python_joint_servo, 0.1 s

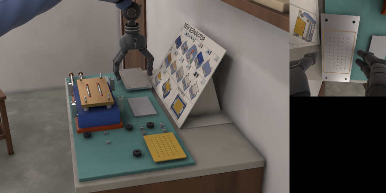R joints 116 -14 -118 67 -67 36 -11, 802 296 49, 0 -1 -100, -100 -5 0, 115, tips 0 -70 177, 15 68 178, -15 68 178. Torso joints 524. Base. Camera 577 -1286 650, 15 90 -41, 98 -18 -2
arm.servo_j([2.018, -0.247, -2.067, 1.169, -1.173, 0.625, -0.184])
arm.gripper.move(0.115)
arm.move_thumb(0.000, -0.070, 0.177)
arm.move_index(0.015, 0.068, 0.178)
arm.move_middle(-0.015, 0.068, 0.178)
torso.move(0.524)
base.move(0.000, 0.000, 0.000)

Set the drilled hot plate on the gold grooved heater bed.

arm.servo_j([2.013, -0.245, -2.067, 1.174, -1.171, 0.619, -0.181])
arm.gripper.move(0.116)
arm.move_thumb(0.000, -0.069, 0.177)
arm.move_index(0.015, 0.069, 0.178)
arm.move_middle(-0.015, 0.069, 0.178)
